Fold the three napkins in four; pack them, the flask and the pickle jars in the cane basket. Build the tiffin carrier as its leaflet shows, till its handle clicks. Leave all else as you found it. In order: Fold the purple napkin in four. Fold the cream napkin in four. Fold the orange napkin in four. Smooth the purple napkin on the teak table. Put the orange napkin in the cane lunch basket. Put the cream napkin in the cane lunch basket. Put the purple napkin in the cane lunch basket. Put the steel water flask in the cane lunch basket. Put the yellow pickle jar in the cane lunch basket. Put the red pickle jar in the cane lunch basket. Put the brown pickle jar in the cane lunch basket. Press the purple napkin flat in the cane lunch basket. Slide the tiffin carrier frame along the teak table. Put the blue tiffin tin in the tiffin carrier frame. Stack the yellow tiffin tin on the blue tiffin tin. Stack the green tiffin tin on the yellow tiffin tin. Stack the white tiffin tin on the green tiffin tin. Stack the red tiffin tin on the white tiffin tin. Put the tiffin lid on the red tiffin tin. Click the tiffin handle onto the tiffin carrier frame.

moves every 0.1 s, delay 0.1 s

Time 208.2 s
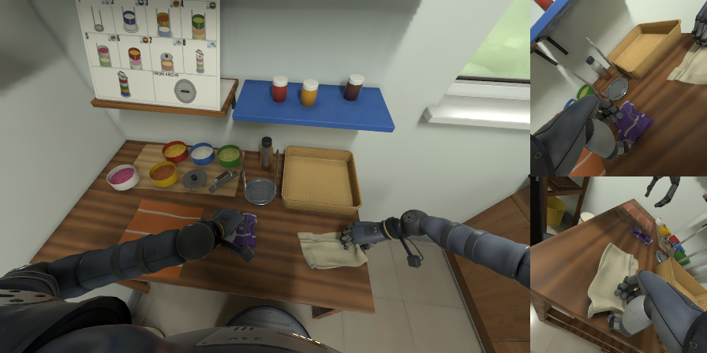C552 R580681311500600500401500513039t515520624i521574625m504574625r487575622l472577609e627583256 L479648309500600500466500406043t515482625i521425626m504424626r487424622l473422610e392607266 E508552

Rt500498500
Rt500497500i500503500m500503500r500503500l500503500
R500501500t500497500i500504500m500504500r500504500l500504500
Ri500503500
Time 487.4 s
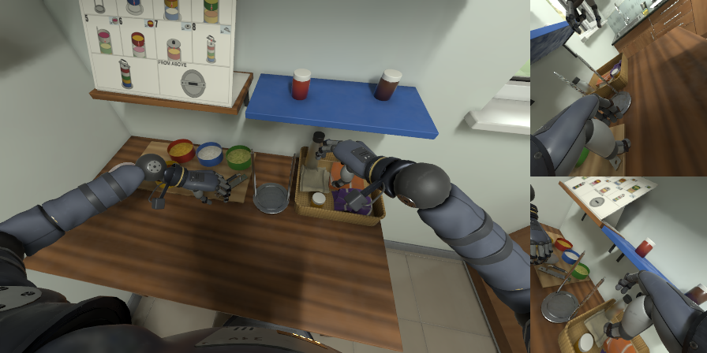C552 R541597334484591538465459584065t515507624i523587625m507587625r490540566l478539559e616599255 L461644338518598503403518485040t515480625i521425625m504425625r487425622l472423609e381589274 E508552

R489468504501508500500
R489469506500508500500
R489469507500508500500
R489469507500508500500
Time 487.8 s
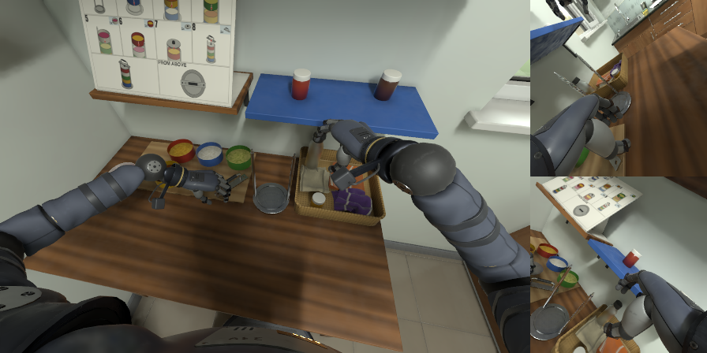C552 R537583336488591541475458587065t515507624i523587625m507587625r490540566l478539559e607597271 L461644338518598503403518485040t515480625i521425625m504425625r487425622l472423609e381589274 E508552

R490469508500508500500
R490470510499507499500
R491473516496504499500
R492477522494501499500
